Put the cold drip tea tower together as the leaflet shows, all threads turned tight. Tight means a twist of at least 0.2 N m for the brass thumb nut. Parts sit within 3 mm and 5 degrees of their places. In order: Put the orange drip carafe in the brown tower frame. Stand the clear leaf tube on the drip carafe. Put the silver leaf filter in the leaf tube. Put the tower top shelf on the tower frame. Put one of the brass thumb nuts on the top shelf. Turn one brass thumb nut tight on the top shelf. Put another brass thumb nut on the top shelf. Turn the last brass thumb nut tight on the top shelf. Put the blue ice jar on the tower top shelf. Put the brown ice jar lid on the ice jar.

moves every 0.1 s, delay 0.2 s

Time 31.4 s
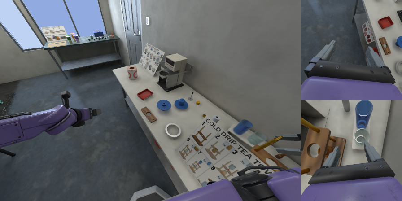C544 R664632305454579541567500574074e623543262 L422605336489571570599500515094e383532235

R503495516501527501500
R503495515501526501500
R502496511500519500500
R501497506500511500500
R500499502500505500500
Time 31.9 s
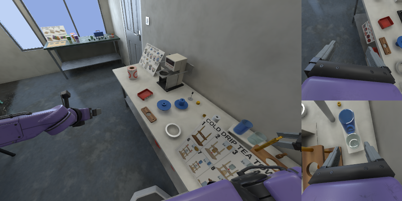C544 R665630311470578555588500547074e619536262 L422605336489571570599500515094e383532235

hold
hold
hold
R498507504
R495516508
R492528514e508514509
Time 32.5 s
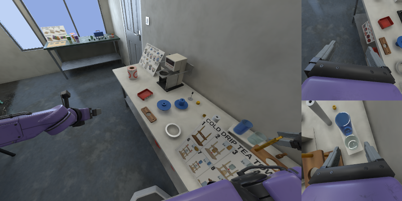C544 R665630312474578557591500541074e617534261 L422605336489571570599500515094e383532235

R491537517e510519511
R490541519e511522512
R490540520
R492534517
R493528514
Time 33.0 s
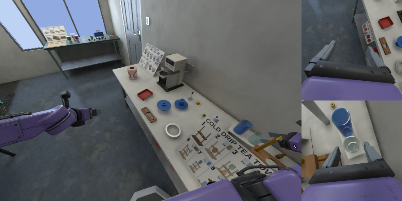C544 R663640317474578557591500541074e620539264 L422605336489571570599500515094e383532235

R495523511
R495518509
R497513507
hold
hold
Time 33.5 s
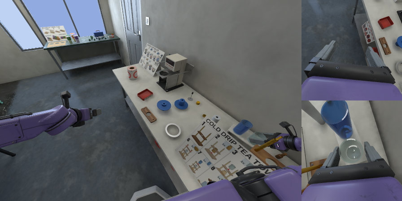C544 R660651322474578557591500541074e624547266 L422605336489571570599500515094e383532235

R499500500500500500460
R499500500500500500460
R500500500500500500460
R500500500500500500490
R500499500500500500490
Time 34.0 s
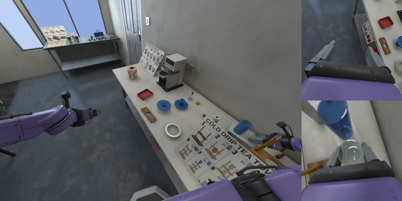C544 R660653323474578557591500541061e624548267 L422605336489571570599500515094e383532235

R500499500500500500490
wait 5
L500499500
R500495499e499495502 L500495500e500495500
R500486499e499486502 L500486500e500487500
R500476500e499477502 L500477500e500478500
R499470500e499471501 L499471500e500472499
R499470500e500470500 L499470500e500471500
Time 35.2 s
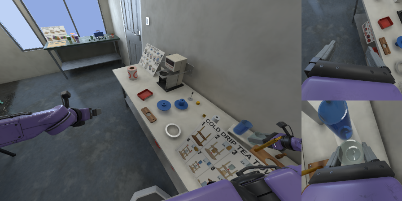C544 R660653323474578557591500541061e624548267 L422605336489571570599500515094e383532235

R499476499e500476500 L499476500e500475501
R500485500 L500485500
hold
hold
hold
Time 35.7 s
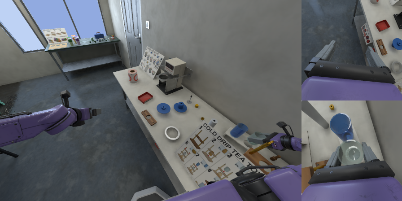C544 R660653323474578557591500541061e624548267 L422605336489571570599500515094e383532235

hold
hold
hold
R500494493500492500500
R500489487500484500500
R500485481500477500500
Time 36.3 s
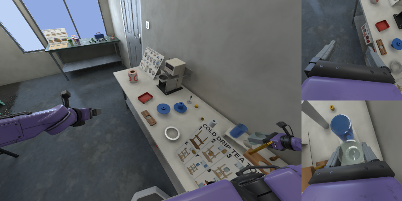C544 R660653323474578557591500541061e624548267 L422605336489571570599500515094e383532235

R500483478500474500500
R500483476500473500500
R500483476500472500500e503507502
R500483476500472500500
R500483476500472500500
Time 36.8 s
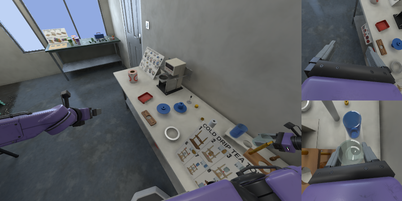C544 R660647316459578547575500566061e624549266 L422605336489571570599500515094e383532235

R499482476500472500500
R500482475500472500500
R500481475500473500500
R500482475499473500500
R500482475499473500500
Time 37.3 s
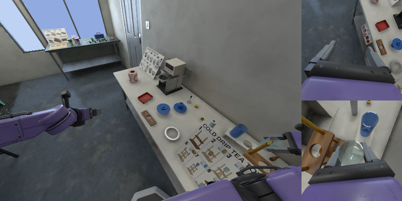C544 R660641307445578530546499589061e625551266 L422605336489571570599500515094e383532235

R499482475499472500500
R500481475500472501500e499500503
R500481475500472501500
R501481475500472501500
R501482475500472500500
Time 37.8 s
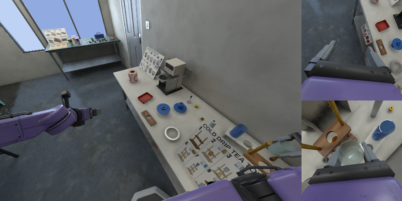C544 R660634298438578508512500599061e625551266 L422605336489571570599500515094e383532235

R501484477500473500500
R501486480500474500500
R501490486499481500500
R500494492499488500500
hold
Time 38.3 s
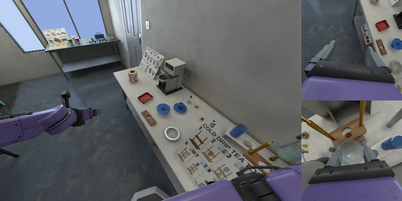C544 R660628289439578486477500597061e625549266 L422605336489571570599500515094e383532235

R500499499
hold
hold
R487501495500498500500
R474502491500495500500e488474498
R458502485500492500500e481461496
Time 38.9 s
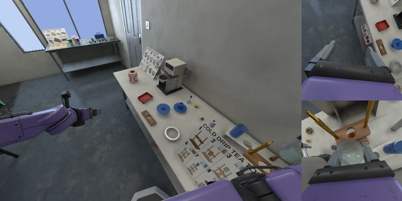C544 R660627288440578481470500595061e624549267 L422605336489571570599500515094e383532235

R450502481500491500500e477458495
R447502480501490500500
R450504482501491501500
R462509486500493501500
R476514491500495501500
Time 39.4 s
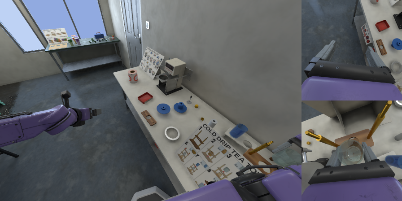C544 R647628283442578476462500592061e618536265 L422605336489571570599500515094e383532235

R488519496
R495522499500499500500
R498520500500503500500
R499515500500506500500
R499510500500508500500
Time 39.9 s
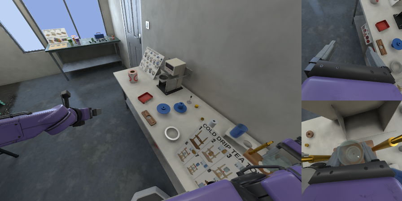C544 R637633280443577472456500590061e616533264 L422605336489571570599500515094e383532235

R499507501500509500500
R499506501500510499500
R500505502500510499500
R500504501
R500502501500504500500
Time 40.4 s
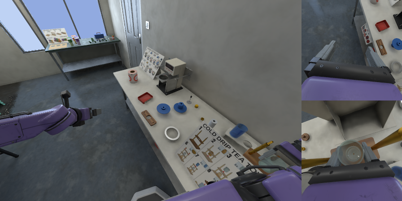C544 R636638280441577477464500593061e618535264 L422605336489571570599500515094e383532235

hold
hold
hold
R499501500500500500511
hold
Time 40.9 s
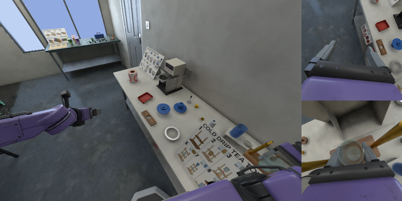C544 R637639280440578481470500595061e618536263 L422605336489571570599500515094e383532235

hold
hold
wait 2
R507490502e498498503
R515481505e498497502
R524469508e498497502
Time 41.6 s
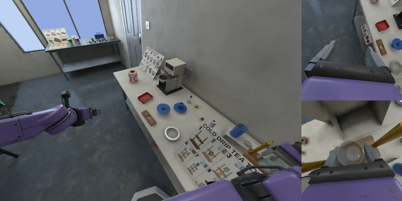C544 R636639280440578481470500595072e618536263 L422605336489571570599500515094e383532235

R529462510501501500506e499498500
R529454510501502499500e496494499
R526448511501504498511
R521442512501507497500
R515439512501510496505
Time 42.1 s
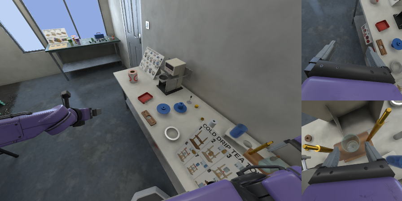C544 R645627283440578482471500596088e617535264 L422605336489571570599500515094e383532235

R511444511501510495500
R507453508501509496500
R504469505
R502483503
hold
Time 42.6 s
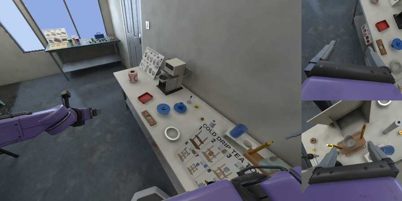C544 R651606287443582489482500598094e613528261 L422605336489571570599500515094e383532235

hold
hold
hold
hold
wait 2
R499502504501501500500
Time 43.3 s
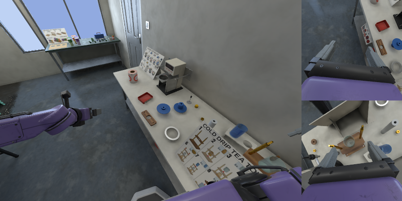C544 R651603288443582491484500599094e612527260 L422605336489571570599500515094e383532235

R498505509504503500500
R495509518507505501500
R493513527510507501500
R490516536513509502500
R488518546516512502500
R486518555519515503500
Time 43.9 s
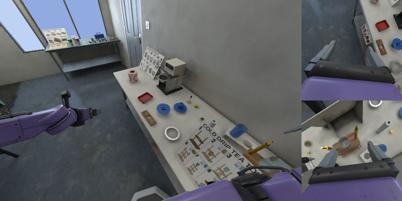C544 R650606293442582499489493599094e613527260 L422605336489571570599500515094e383532235

R485516564521517504500
R483513571523520504500
R483509577524523505500
R482504582524526507500
R483498585524528508500e513516486
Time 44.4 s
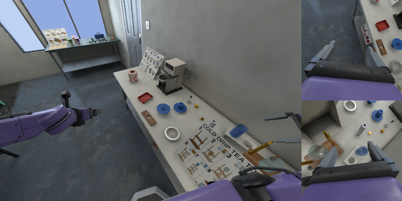C544 R644613315442575531509468594094e616530257 L422605336489571570599500515094e383532235

R483493585523530509500e514518486
R484487583521532511500e514519485
R484483580519533512500e513520487
R485479574516534514500e513521488
R484477567512534515500e512522489
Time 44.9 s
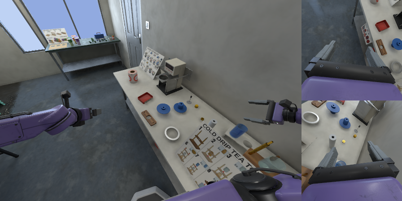C544 R638612347454555570545446571094e620536252 L422605336489571570599500515094e383532235

R482476559509533516500e512523490
R480477550505532517500e512525492
R476477541501530518500
R472479532498528518500
R468481523494525518500
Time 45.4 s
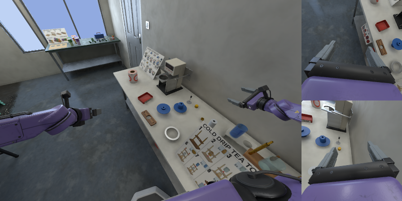C544 R632604371480536591579451537094e625544249 L422605336489571570599500515094e383532235

R463483514492522517500e509524499
R460485506489519517500e508523501
R457486499488516516500e507522502
R455488492486513515500e506520503
R454489486485510513500e505518504
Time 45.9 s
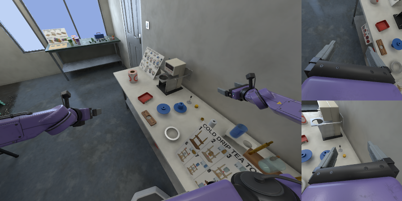C544 R620597379500542591596473512094e628553248 L422605336489571570599500515094e383532235

R454490480485508512500e504516505
R456491477485506510500e503514506
R459492475486504509500e502511506
R463492474486503507500e502510506
R467493475487501506500e502509505
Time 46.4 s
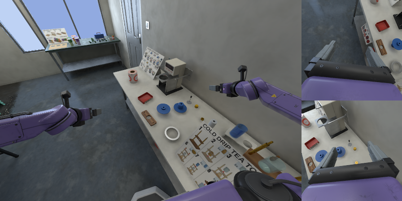C544 R603593373503558582600491503094e630560249 L422605336489571570599500515094e383532235

R472494476489501505500e501508506
R477495479491500504500e501507504
R482496483493500502500
R487498487494500501500
R492499492496500501500
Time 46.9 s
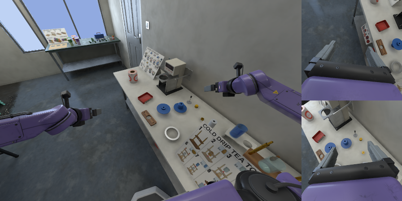C544 R591590365499569572600499502094e631563251 L422605336489571570599500515094e383532235

hold
hold
hold
hold
B500500504
B500500516
